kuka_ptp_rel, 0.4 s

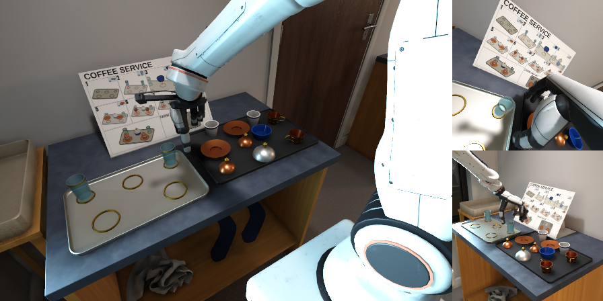R joints -17 11 117 -51 30 59, 631 125 910, 1 1 -100, 97 -24 0, 92, tips 21 10 176, 33 123 178, 9 123 178, -14 57 94, -31 55 85. Torso joints 459. Base. Camera 20 311 1348, 69 -38 -62, -50 -87 -2

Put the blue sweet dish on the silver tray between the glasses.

PTP_REL {A1 8.04, A2 -0.72, A3 1.68, A4 -3.59, A5 2.99, A6 6.48}
GRIP(92.0)
